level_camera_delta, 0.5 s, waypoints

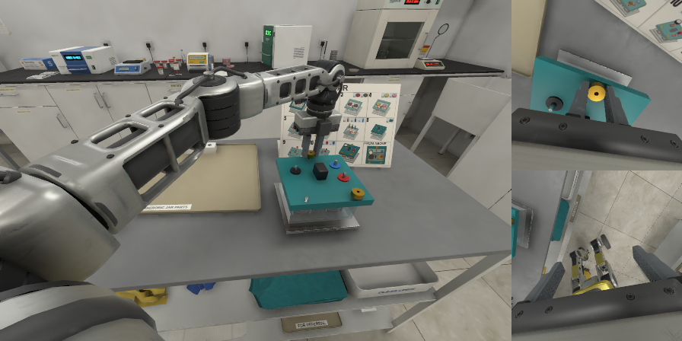R 361 90 40, 0 100 0, 68 0 -73, 110. L 162 312 481, 0 100 0, 97 0 24, 25. Base. Camera 450, 0 62 78, 100 0 0

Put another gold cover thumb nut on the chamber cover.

R500500500 L500501500500631500494 B500500500
